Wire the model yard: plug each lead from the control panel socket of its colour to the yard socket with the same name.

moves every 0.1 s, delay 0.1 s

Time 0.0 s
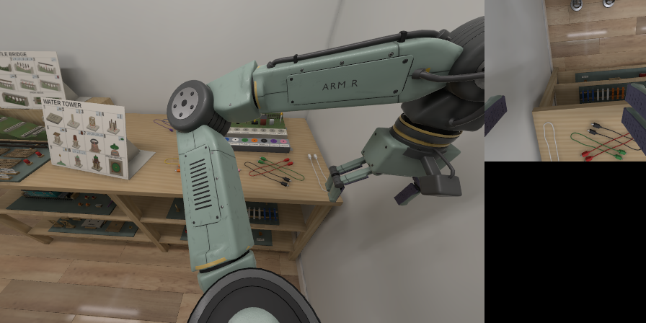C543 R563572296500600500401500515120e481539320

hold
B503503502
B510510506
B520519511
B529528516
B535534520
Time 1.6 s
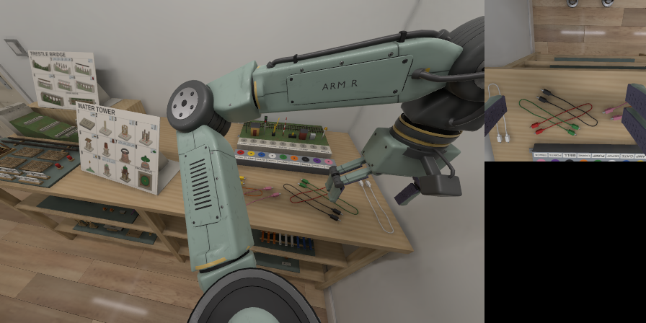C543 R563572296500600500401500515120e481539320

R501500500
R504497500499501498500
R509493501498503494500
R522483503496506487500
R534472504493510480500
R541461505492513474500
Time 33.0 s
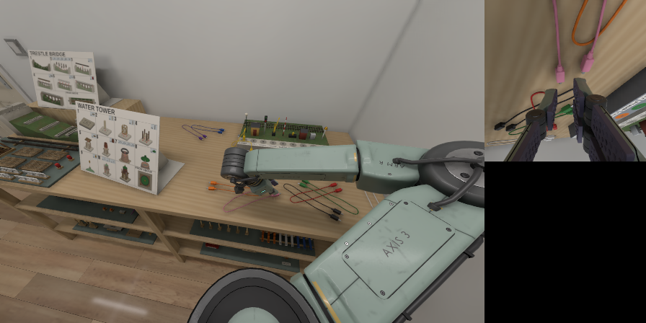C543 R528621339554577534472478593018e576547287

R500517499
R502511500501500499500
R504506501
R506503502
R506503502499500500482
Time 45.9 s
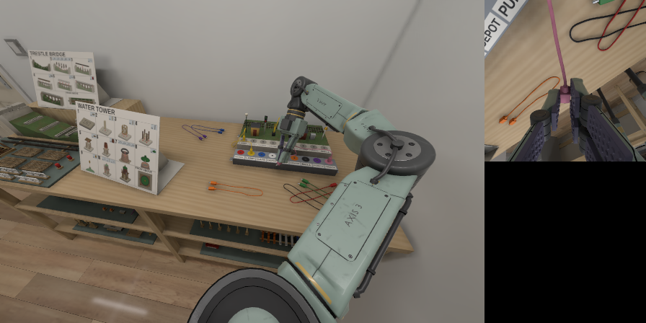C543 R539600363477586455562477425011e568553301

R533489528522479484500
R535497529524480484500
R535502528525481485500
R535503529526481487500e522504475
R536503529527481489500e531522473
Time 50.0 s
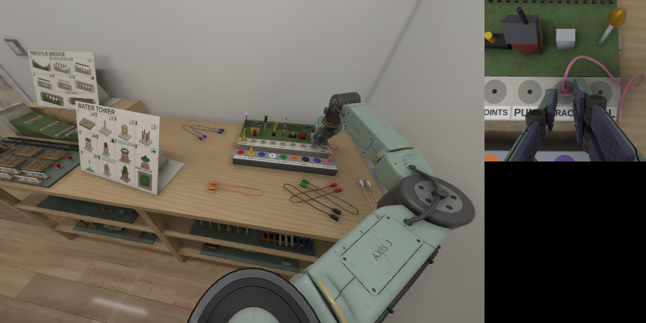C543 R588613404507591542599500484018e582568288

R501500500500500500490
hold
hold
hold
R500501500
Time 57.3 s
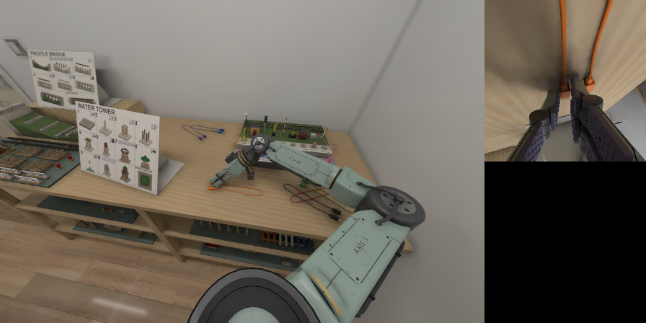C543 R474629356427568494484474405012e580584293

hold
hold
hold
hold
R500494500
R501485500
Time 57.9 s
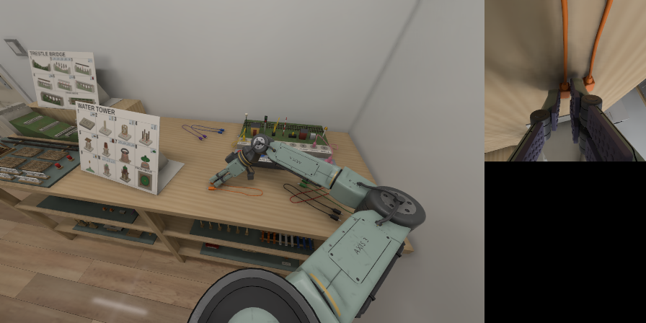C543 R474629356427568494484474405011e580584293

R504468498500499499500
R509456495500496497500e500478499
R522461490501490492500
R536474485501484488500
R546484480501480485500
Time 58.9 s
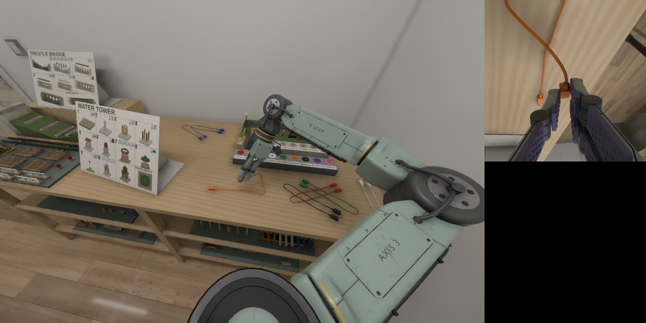C543 R504607343463589475519481404011e581560286

R553493474508478483500e509485469
R554493473509478483500
R554493473511478484500
R553493476512479486500
R547493486512479486500
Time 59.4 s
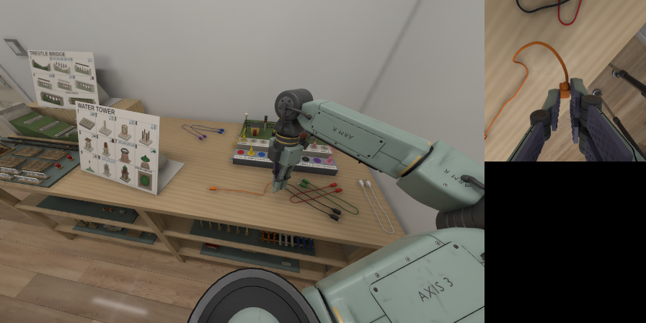C543 R532603329500599484551486415011e587553267

R540493501513479487500
R528494524514479488500
R519494542516480489500
R513494554517480490500
R511494558518479491500
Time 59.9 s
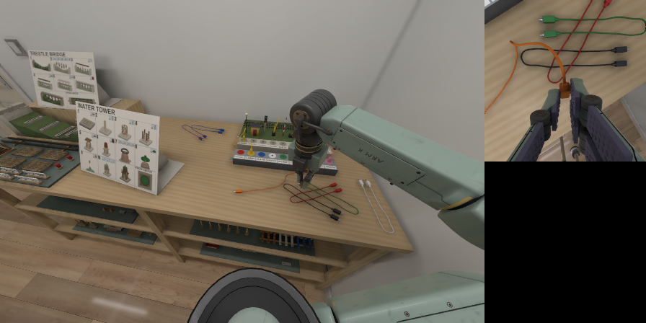C543 R550599334522597512576491436011e589554255

R510495558518480493500
R511497557519481494500
R512499558519481496500
R512501557519481497500
R510504550517483498500
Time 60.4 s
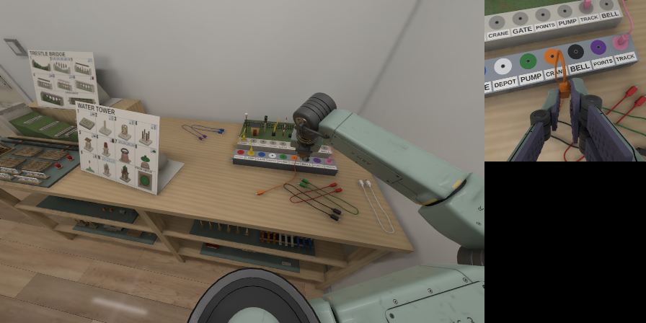C543 R556597364522584550593496464011e591563259

R508508542515486499500
R505517526510491500500
R502524512505496500500
R500523504
R500515502
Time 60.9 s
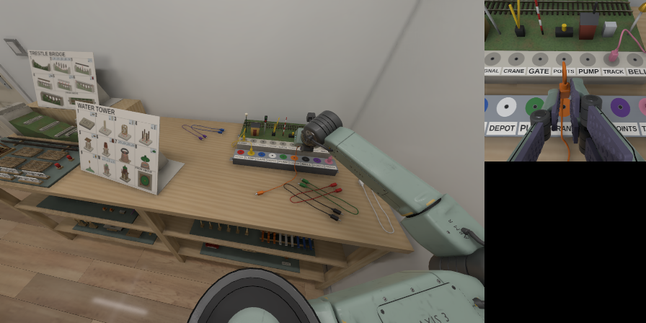C543 R560603382512571569599499484011e593577260

R500507500
hold
hold
hold
R501509501
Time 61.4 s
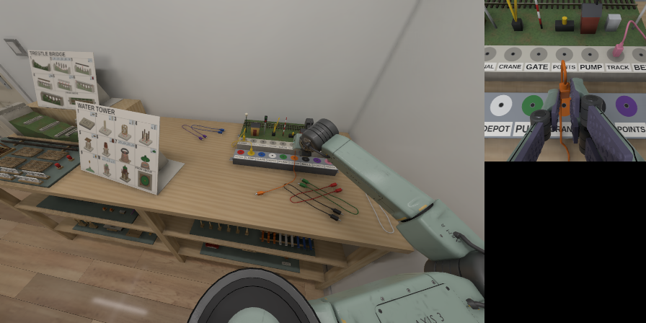C543 R560607382511571569599500484011e593579260

R502517502
R502520502501500500500
R501516501
R500512499
R499507499
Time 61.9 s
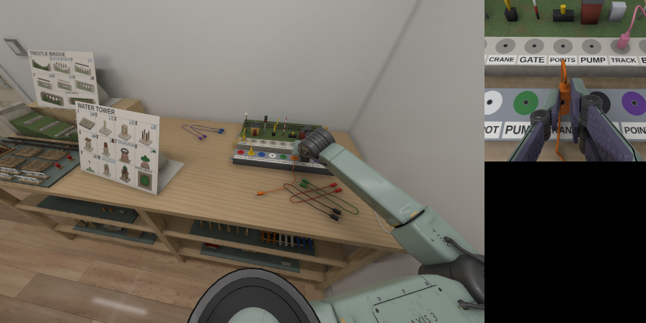C543 R561615383511571570599500484011e593583259

R497503501
R491501502
R475500504
R463499506
R471495505
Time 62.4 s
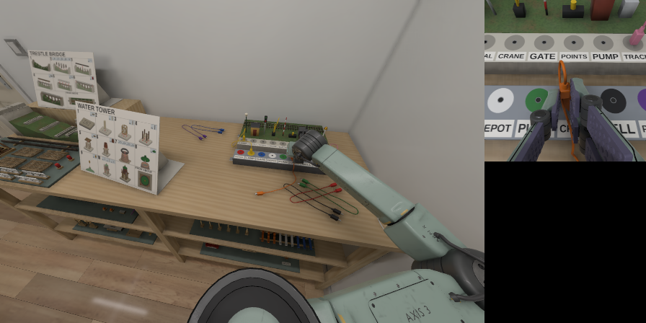C543 R554616384511571570599500484011e592584262

R491491501
R510486498
R522485496
R527485495
R525486494
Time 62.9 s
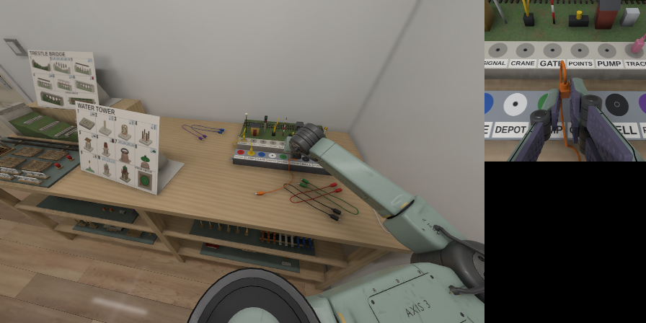C543 R555611383512571570599500484011e592582264

R516490496
R506497499
hold
hold
R499508499
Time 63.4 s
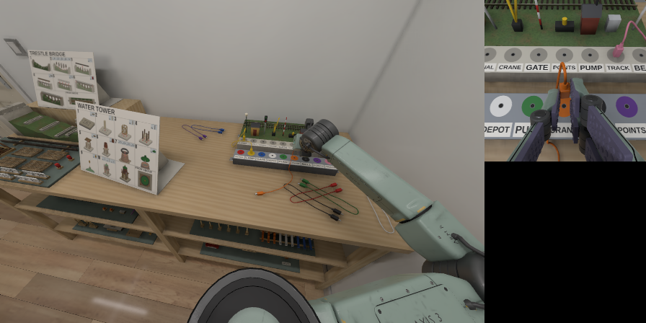C543 R560607382511571570599500484011e593580260

R499516498
R499520498
R500518498
R500514499
R500511500499500500500
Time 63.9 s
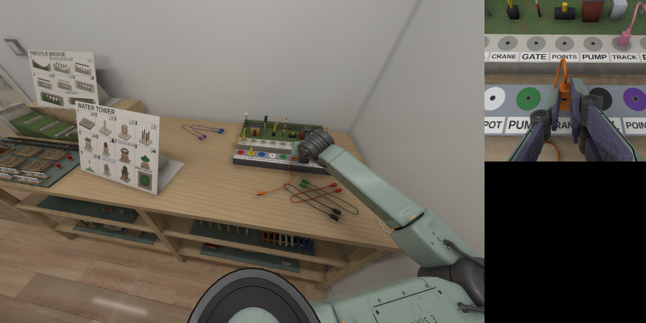C543 R560615381512571570599500484011e593585259

R499509501496500501500
R500509501492500502500
R500512501488500502500
R500514500485500502500
R501516500484500502500
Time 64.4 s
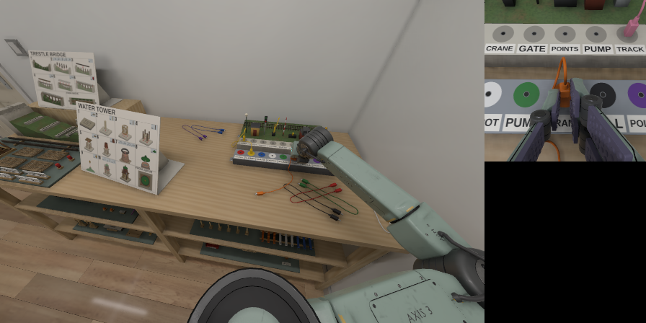C543 R560618382510577563599500484011e593584262

R501514501485500503500
R501515501490501502500
R501514500494501501500
R501509500
R501504500
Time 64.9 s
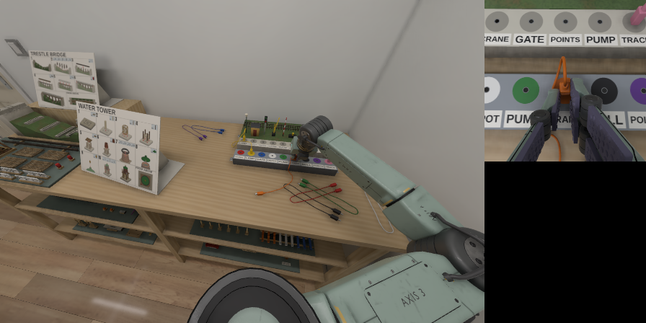C543 R560618382508585552599500484011e591579269

R501503500
hold
hold
R500500500500500500500
hold
hold
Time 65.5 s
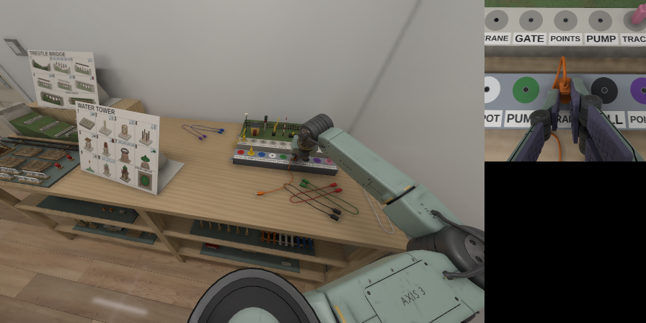C543 R560618382508586550599500484011e591578269

hold
R500500500500500500510
R500500500500500500507
hold
hold
R500499499
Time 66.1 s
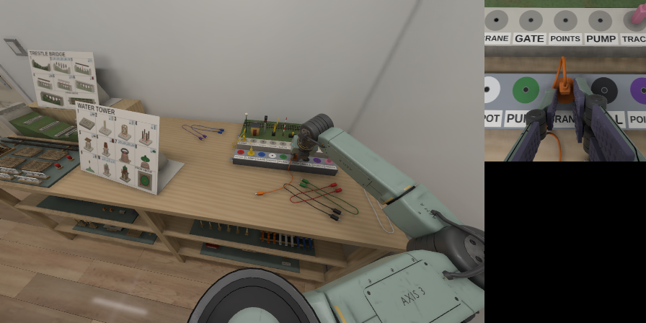C543 R560618382508586550599501484018e591578269

R500494497499500500500
R500485493498500500500
R498471489499501500500
R495462487498503500500
R490465486494507500500
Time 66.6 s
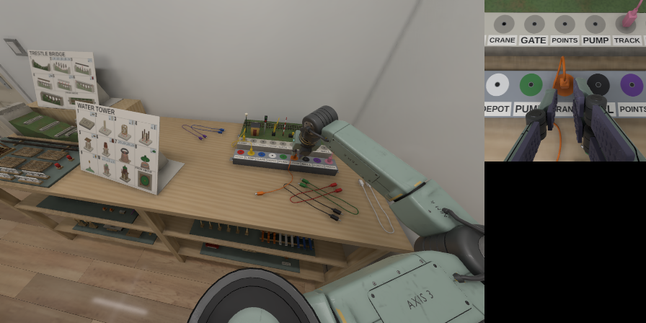C543 R559610378508587549599500483018e591574268

R485475486489513501500
R478486482485520503500
R473494479482524504500
R472499477481525506500
R473503477481526508500
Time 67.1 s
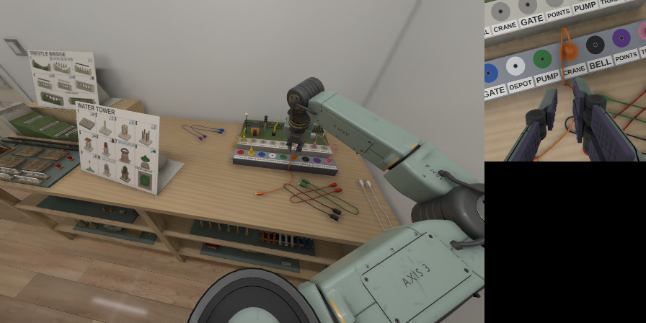C543 R549600369515596524589497455018e585559276

R474508477482526509500
R474512477483526511500e492499515
R475515476484526513500e495495506
R475516476485527514500e500500500
R476516476487527515500
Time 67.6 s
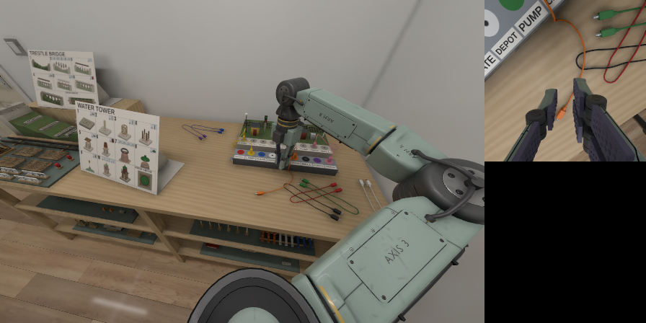C543 R536605356499599489560492421018e580555285

R477516476488527516500
R479515477490525516500
R482512481493521514500
R489508488496514509500
R494505494498507505500
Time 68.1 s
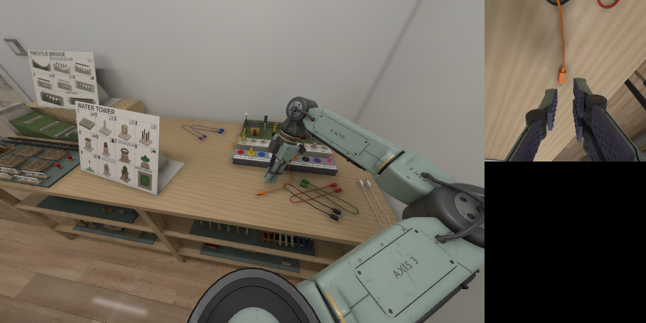C543 R525612345468592480524487404018e585563279

R498502498
R500501499500501501500
R500500500
R500500500
R500501500499500501500
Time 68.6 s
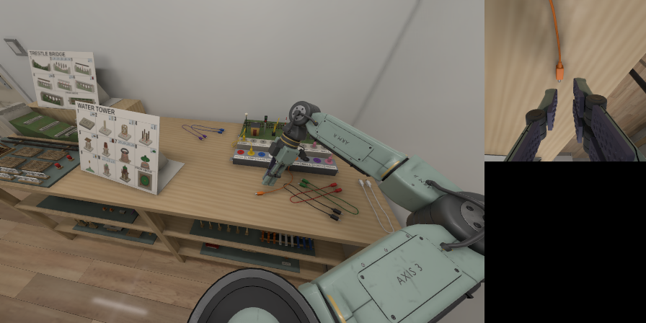C543 R524613344464591480521487403018e587565276

R500503500498501503500
R500508501496502508500
R501516501492505515500
R502522501489507520500
R501524501488508520500
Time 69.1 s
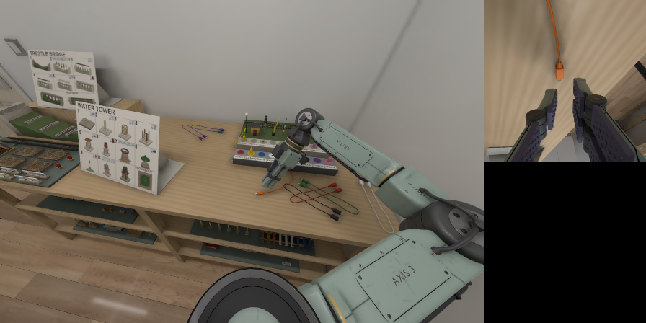C543 R524618345450583475518482403018e588571276

R500523501491507516500
R500520500495504508500
R499515500499501503500
R497509499
R495505499
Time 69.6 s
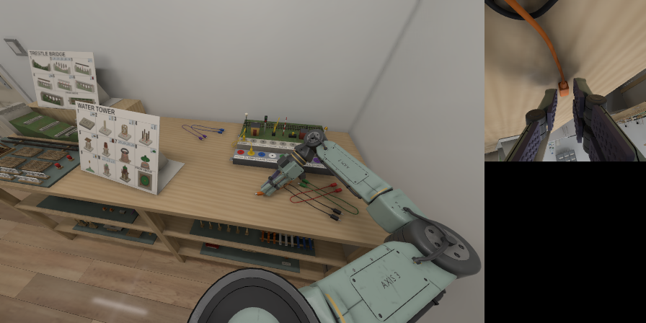C543 R524628345433568471515474405018e589586275

R493503499
R494503499500500500482
hold
R499500500
hold
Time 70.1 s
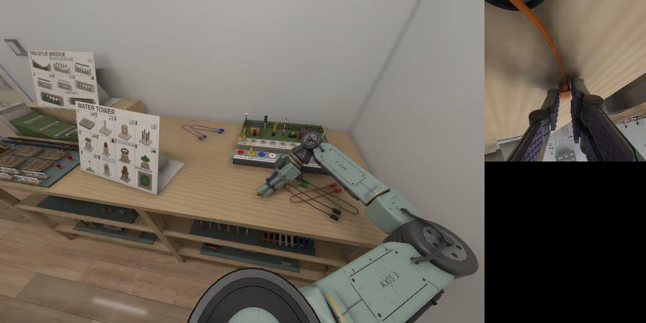C543 R522629344433568471515474405013e588587275

hold
hold
hold
hold
hold
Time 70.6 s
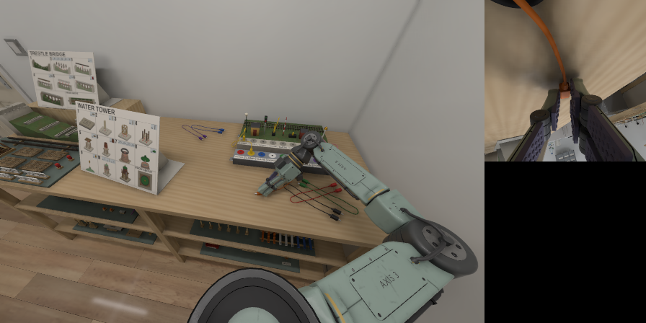C543 R522629344433568471515475405011e588587276

hold
R500494500
R500484500500500499500
R501466503500498498500
R501452507501495495500e494472516
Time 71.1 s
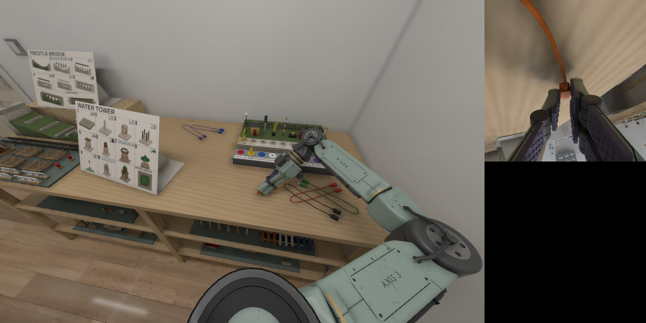C543 R522624344433569471515474405011e588585275

R503454518504488490500e486465529
R504463527507482485500
R505470534509478481500e467451546
R506472537512476479500e462445540
R507475538514475479500
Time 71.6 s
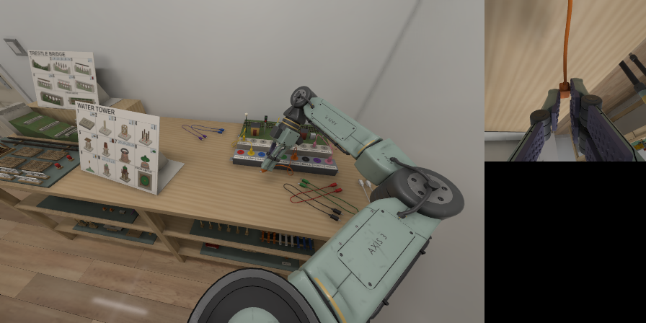C543 R524604357460585465535478409011e579566291

R508478538516475480500
R508486536517476481500
R509493536518476482500
R510498536520476483500
R511501536521477485500e499496499
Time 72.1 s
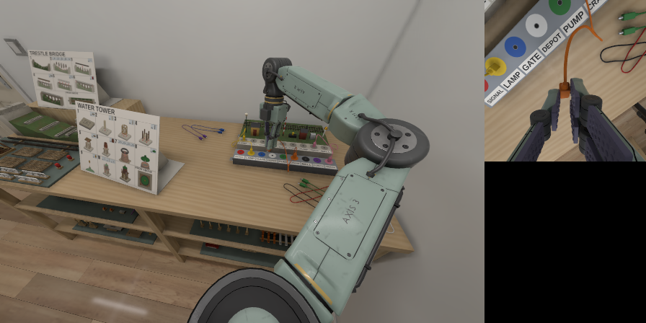C543 R528595376504599484566486426011e563549304

R511502536522478486500
R512503536523478488500
R512504536524477490500
R513504536525477491500
R514504536525479493500
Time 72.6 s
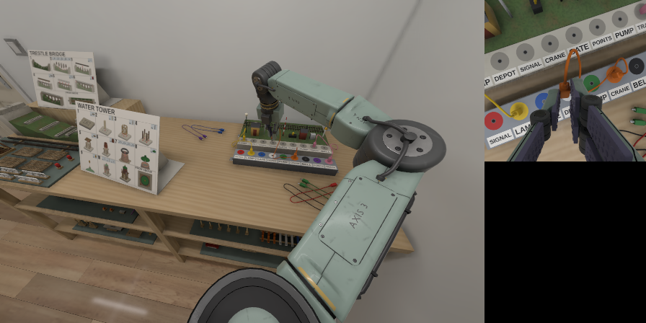C543 R533596394522593529588493453011e566548301

R514504535525479495500
R512505531523481497500
R510508526519485498500
R507517517513490499500
R504525508507495500500
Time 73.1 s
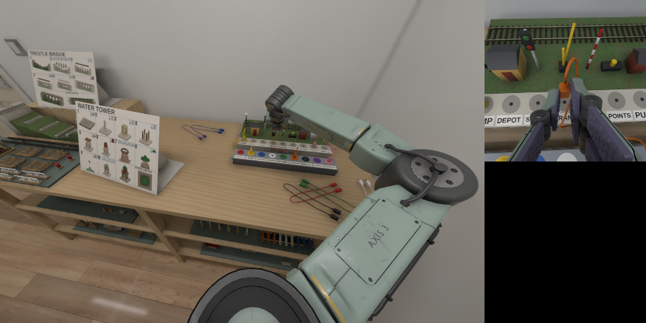C543 R539599410513573567598499481011e576557292

R502523502
R501516501
R500508500
R500503500
hold
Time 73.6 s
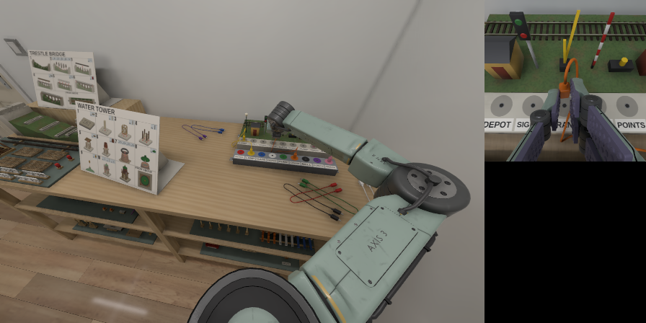C543 R539607411511571570599500484011e579564291

hold
R500508499
R500515498
R500519498
R500518499
R500514500
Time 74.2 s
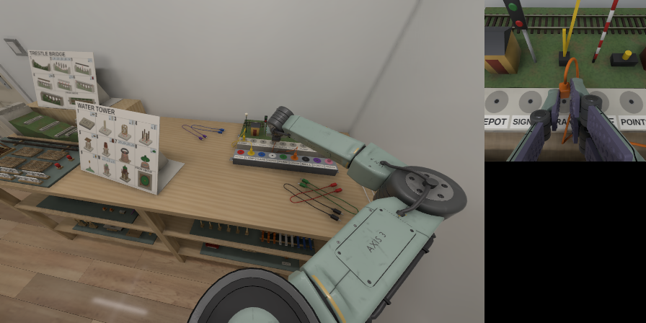C543 R539612410511571570599500484011e580566291

R500511500
R500509500496500501500
R500509500492500501500
R500511500489500502500
R501514500487500502500
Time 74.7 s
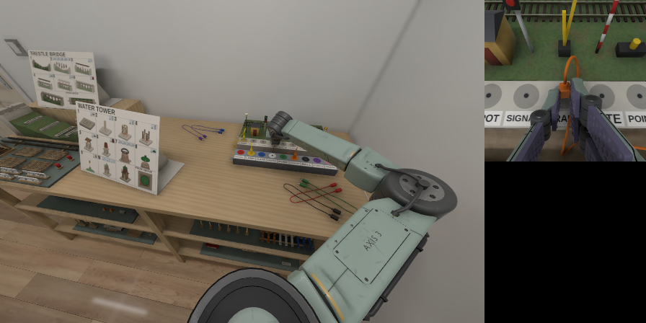C543 R539617411511574567599500484011e579568293

R501515500486500502500
R501515500487500502500
R501515500490501501500
R501514500
R501509500
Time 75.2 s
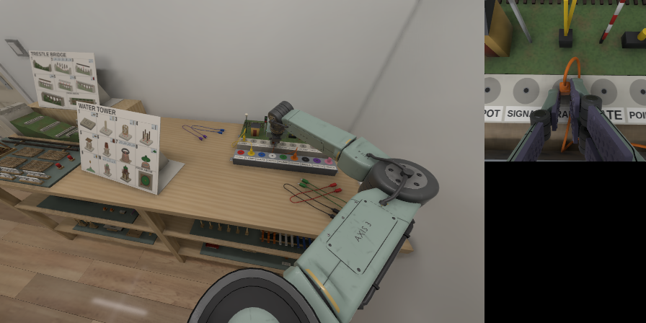C543 R539618411508584554599500485011e575567298

R502505500
R502504500
hold
hold
R500501500500500500500
hold
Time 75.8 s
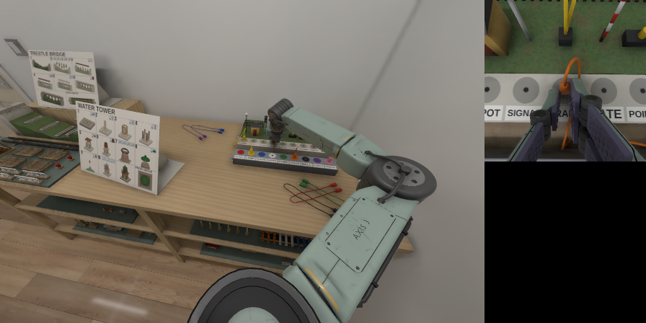C543 R539618411508585552599500484011e575566298

hold
hold
R500500500
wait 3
R500500500500500500510
R500500500500500500507
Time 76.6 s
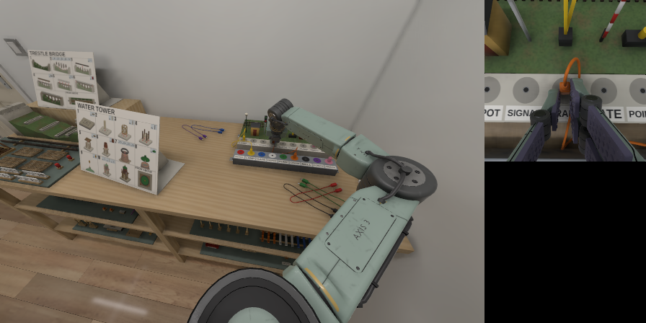C543 R539618411508585552599500484011e575566298

hold
hold
R500500500
R500496497499500500500
R500488494
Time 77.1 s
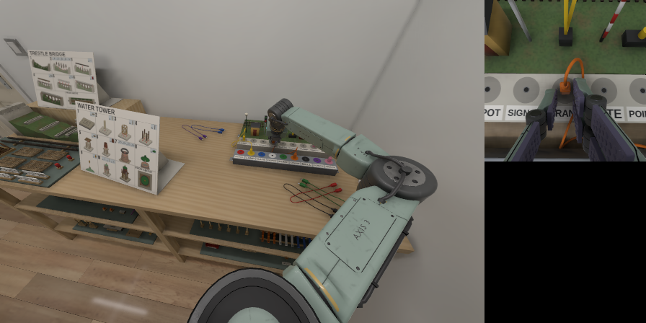C543 R539618411508585552599500484018e575566298

R500473490499501500500
R500464487498503500500
R501463485496508501500
R504474483493514501500
R508485480490521502500
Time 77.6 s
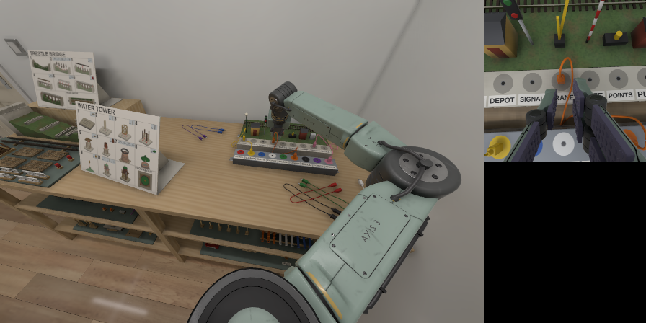C543 R539603404512587548597500477018e574558295

R510493476488526503500
R512497474487529505500
R513499474487530506500
R513499473487530507500
R513500474489529508500
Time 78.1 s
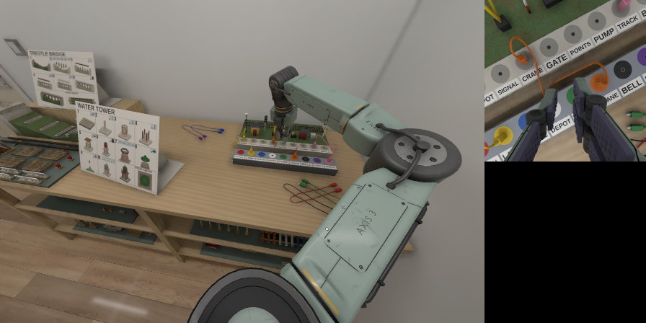C543 R545600392521596520575497434018e570550297

R515499473490530509500
R516499473490531511500
R515499473492530512500
R515500473493530512500
R516500472494530512500
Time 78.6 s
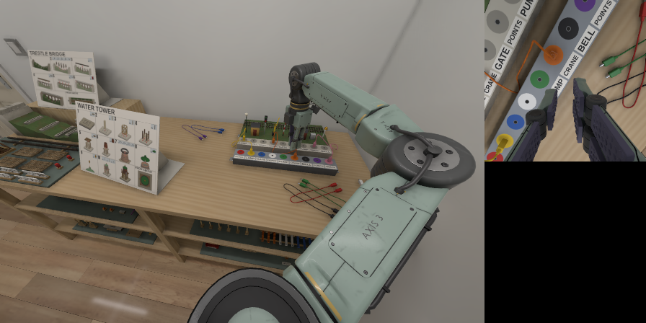C543 R553599377506600496532494405018e572550295

R517501472496530513500
R517505472497529514500
R517511471499530514500
R516518471500530514500
R517523471501530513500
